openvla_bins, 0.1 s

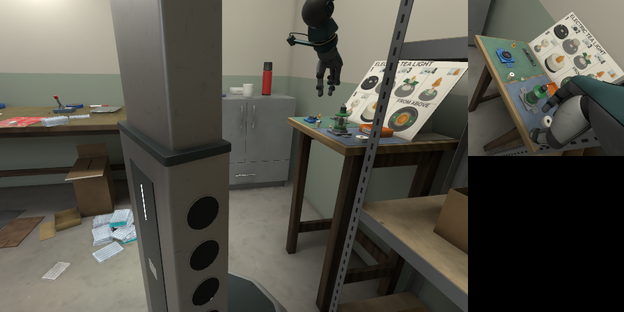R 291 -203 750, -2 93 36, 82 -19 55, 20, tips 15 22 124, 15 71 125, 6 43 74. Base. Camera 1034, 2 -93 -36

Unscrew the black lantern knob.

134 126 132 128 128 128 51 128 128 128 128 128 128 128 128 128 128 128 128
